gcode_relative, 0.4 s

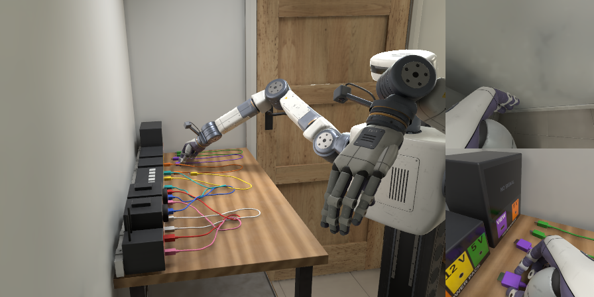R 246 -884 14, 51 -25 -82, -43 -90 0, 10, tips 16 28 124, 15 63 126, 6 44 74, -10 41 66, -21 39 59. L 601 171 277, 0 0 -100, -100 0 0, 96, tips 15 12 123, 21 -106 124, 4 -106 125, -13 -107 122, -28 -104 102. Base. Camera 1104 463 551, -61 -74 -29, -77 64 -2

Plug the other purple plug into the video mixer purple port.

T1 G91 G1 X0.8 Y0.0 Z0.1 A0.0 B0.0 C0.0 S0.0
T1 M100 (thumb) 2.2 18.3 -7.0
T1 M100 (index) 3.9 -19.3 -8.7
T1 M100 (middle) 0.0 -0.1 -2.7
T1 M100 (ring) 0.0 -0.1 -2.2
T1 M100 (little) 0.3 0.6 -2.5
